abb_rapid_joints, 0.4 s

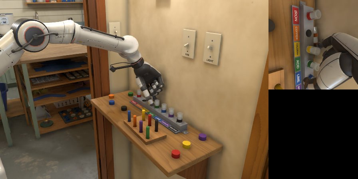R joints -1 50 59 -33 53 -46, 844 -72 71, -5 -61 -79, 82 43 -38, 60, tips 22 31 177, 31 163 171, 9 62 105, -14 57 94, -30 55 85. Torso joints 483. Camera 161 -786 528, 58 73 -37, 78 -62 -1
MoveAbsJ [-1.0,49.6,58.7,-33.1,53.1,-46.1], vmax, fine, tool0;
g_MoveTo 60.4;
Set_thumb [21.6,30.8,176.6];
Set_index [31.0,163.1,170.8];
Set_middle [8.8,62.0,105.2];
Set_ring [-13.8,57.1,93.7];
Set_little [-30.0,55.2,84.6];
Set_torso [482.9];

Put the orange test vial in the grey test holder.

MoveAbsJ [-1.8,49.8,58.4,-33.6,53.5,-45.3], vmax, fine, tool0;
Set_thumb [21.7,30.4,176.6];
Set_index [30.9,165.1,169.8];
Set_middle [8.7,62.0,105.3];
Set_ring [-13.8,57.2,93.7];
Set_little [-30.3,55.1,85.1];
